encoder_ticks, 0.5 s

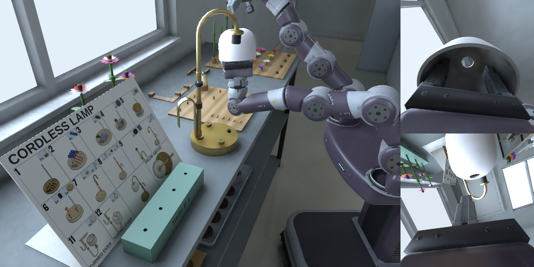R joints 26 50 -13 16 -103 -106 134, 532 -187 1191, 33 88 -33, -90 40 17, 0. L joints -31 34 57 22 -9 -103 -128, 517 -121 1106, 7 -22 97, -99 -9 6, 75. Torso joints 448. Base. Camera 637 920 1421, 0 -84 -55, -100 0 0
2345,2616,1902,2235,879,841,3572,0,1700,2436,2692,2304,1945,877,591,75,448,0,0,2048

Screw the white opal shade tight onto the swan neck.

2345,2612,1904,2242,878,843,3567,5,1702,2236,2917,2327,1968,840,1232,80,448,0,0,2048
